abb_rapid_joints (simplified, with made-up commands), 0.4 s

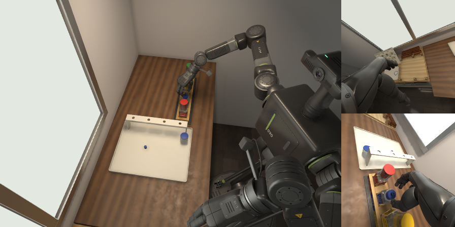R joints 73 114 -96 107 118 -36 -45, 268 -541 150, 1 -1 -100, 94 34 0, 39, tips 15 20 124, 24 74 126, 6 74 125, -10 40 66, -21 39 60. L joints 109 39 -53 86 73 -113 40, 478 234 560, 0 0 -100, -100 0 0, 96, tips 15 12 123, 21 -106 124, 4 -106 125, -13 -107 122, -28 -104 102. Torso joints 350. Base. Camera 618 339 1154, -17 -59 -79, -96 28 0
T_ROB_R: MoveAbsJ [72.9,114.3,-95.8,107.0,117.9,-36.1,-45.4], v10, fine, tool0;
T_ROB_R: g_MoveTo 39.1;
T_ROB_R: Set_thumb [14.8,19.7,124.1];
T_ROB_R: Set_index [23.9,73.8,125.6];
T_ROB_R: Set_middle [6.0,73.9,125.2];
T_ROB_R: Set_ring [-9.7,40.1,65.6];
T_ROB_R: Set_little [-21.3,39.2,59.5];
T_ROB_L: MoveAbsJ [109.2,38.5,-53.3,86.4,72.9,-113.5,39.6], v10, fine, tool0;
T_ROB_L: g_MoveTo 96.0;
T_ROB_L: Set_thumb [15.0,12.0,123.1];
T_ROB_L: Set_index [21.1,-105.7,124.2];
T_ROB_L: Set_middle [4.0,-106.2,125.3];
T_ROB_L: Set_ring [-12.5,-106.9,121.5];
T_ROB_L: Set_little [-28.1,-104.4,102.2];
Set_torso [349.7];
Set_base [0.0,0.0,0.0];

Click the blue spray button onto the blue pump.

T_ROB_R: MoveAbsJ [72.6,116.8,-88.6,108.5,117.5,-42.3,-42.0], v150, fine, tool0;
T_ROB_R: g_MoveTo 39.2;
T_ROB_R: Set_thumb [15.0,19.8,124.2];
T_ROB_R: Set_index [23.9,74.4,125.6];
T_ROB_R: Set_middle [6.0,73.8,125.2];
T_ROB_R: Set_ring [-9.7,40.2,65.8];
T_ROB_R: Set_little [-21.1,39.3,59.6];
T_ROB_L: MoveAbsJ [109.3,38.4,-53.3,86.4,72.8,-113.5,39.6], v10, fine, tool0;
Set_base [-0.2,0.0,0.0];
